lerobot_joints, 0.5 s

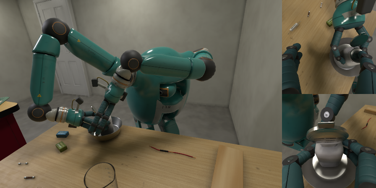R joints 27 140 -76 117 15 82 108, 203 -381 57, 7 90 -42, 100 -7 2, 49, tips 0 -33 145, 12 33 146, -12 34 146. L joints 125 -11 -56 62 -92 69 -101, 273 -403 114, -15 -56 -81, -95 32 -5, 126, tips 0 79 143, 12 -74 146, -12 -74 146. Torso joints 407. Camera 765 -428 389, -86 34 -38, 39 92 -8
{"right_j1.pos": 27.5, "right_j2.pos": 139.5, "right_j3.pos": -76.0, "right_j4.pos": 117.1, "right_j5.pos": 15.0, "right_j6.pos": 82.3, "right_j7.pos": 108.3, "right_grip.pos": 39, "right_thumb_x.pos": 0.0, "right_thumb_y.pos": -33.2, "right_thumb_z.pos": 145.0, "right_index_x.pos": 11.5, "right_index_y.pos": 33.3, "right_index_z.pos": 146.3, "right_middle_x.pos": -11.5, "right_middle_y.pos": 33.5, "right_middle_z.pos": 146.3, "left_j1.pos": 125.1, "left_j2.pos": -10.7, "left_j3.pos": -55.9, "left_j4.pos": 62.1, "left_j5.pos": -91.9, "left_j6.pos": 69.0, "left_j7.pos": -101.3, "left_grip.pos": 100, "left_thumb_x.pos": 0.0, "left_thumb_y.pos": 79.5, "left_thumb_z.pos": 143.3, "left_index_x.pos": 11.5, "left_index_y.pos": -74.2, "left_index_z.pos": 146.4, "left_middle_x.pos": -11.5, "left_middle_y.pos": -74.1, "left_middle_z.pos": 146.3, "t1.pos": 406.8}

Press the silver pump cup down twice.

{"right_j1.pos": 27.5, "right_j2.pos": 139.7, "right_j3.pos": -76.0, "right_j4.pos": 117.2, "right_j5.pos": 15.1, "right_j6.pos": 82.3, "right_j7.pos": 108.4, "right_grip.pos": 28, "right_thumb_x.pos": 0.0, "right_thumb_y.pos": -5.7, "right_thumb_z.pos": 136.2, "right_index_x.pos": 11.5, "right_index_y.pos": 13.0, "right_index_z.pos": 141.5, "right_middle_x.pos": -11.5, "right_middle_y.pos": 13.2, "right_middle_z.pos": 141.5, "left_j1.pos": 128.2, "left_j2.pos": -8.8, "left_j3.pos": -55.9, "left_j4.pos": 66.2, "left_j5.pos": -94.0, "left_j6.pos": 69.7, "left_j7.pos": -97.8, "left_grip.pos": 96, "left_thumb_x.pos": 0.0, "left_thumb_y.pos": 66.7, "left_thumb_z.pos": 148.7, "left_index_x.pos": 11.5, "left_index_y.pos": -73.6, "left_index_z.pos": 146.2, "left_middle_x.pos": -11.5, "left_middle_y.pos": -73.7, "left_middle_z.pos": 146.1, "t1.pos": 406.7}
